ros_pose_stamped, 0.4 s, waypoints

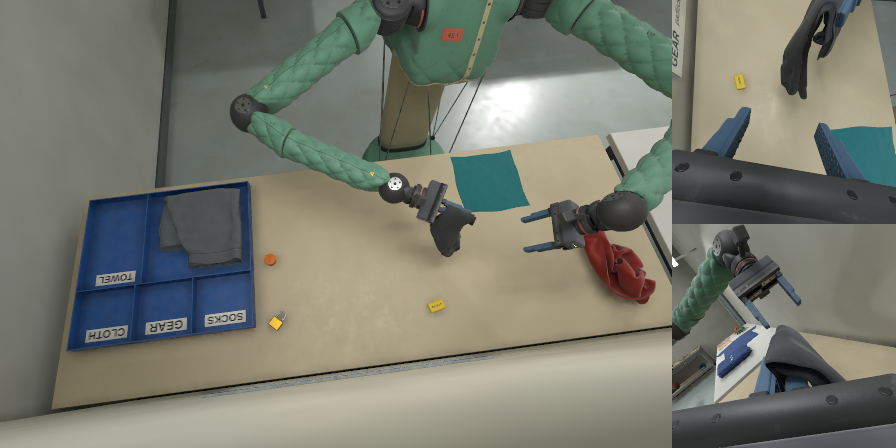R 746 -140 342, 51 86 -1, 81 -48 -34, 5. L 826 6 346, -13 -56 -82, -97 26 -2, 75. Base. Camera 1086 -522 1237, -37 3 -93, 13 99 -2
right_pose: {position: {x: 0.7456, y: -0.1400, z: 0.3420}, orientation: {x: -0.668, y: -0.241, z: -0.544, w: 0.447}}
right_gripper: {position: 0.0052}
left_pose: {position: {x: 0.8262, y: 0.0065, z: 0.3456}, orientation: {x: 0.580, y: -0.758, z: 0.191, w: 0.231}}
left_gripper: {position: 0.0745}
base: {forward: 0.0000, left: 0.0000, turn_left: 0.000}

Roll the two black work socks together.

right_pose: {position: {x: 0.7454, y: -0.1395, z: 0.3419}, orientation: {x: -0.667, y: -0.242, z: -0.544, w: 0.447}}
right_gripper: {position: 0.0000}
left_pose: {position: {x: 0.7954, y: 0.0071, z: 0.3098}, orientation: {x: 0.647, y: -0.669, z: 0.261, w: 0.258}}
base: {forward: 0.0000, left: 0.0007, turn_left: 0.001}
